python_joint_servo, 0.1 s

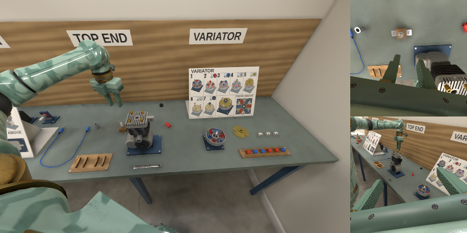R joints 10 38 29 131 -89 97 -87, 353 -235 352, 25 96 -12, 91 -19 36, 110. L joints 74 78 -59 100 129 -122 -104, 430 469 212, -1 -1 -100, 23 -97 1, 34. Torso joints 323. Base. Camera 146 35 562, 65 30 -70, 43 -90 0
right.servo_j([0.179, 0.661, 0.511, 2.278, -1.548, 1.684, -1.514])
right.gripper.move(0.110)
left.servo_j([1.292, 1.369, -1.037, 1.746, 2.260, -2.127, -1.819])
left.gripper.move(0.034)
torso.move(0.323)
base.move(0.000, 0.000, 0.000)

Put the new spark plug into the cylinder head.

right.servo_j([0.180, 0.661, 0.510, 2.277, -1.548, 1.684, -1.514])
left.servo_j([1.174, 1.371, -1.074, 1.662, 2.076, -1.893, -1.609])
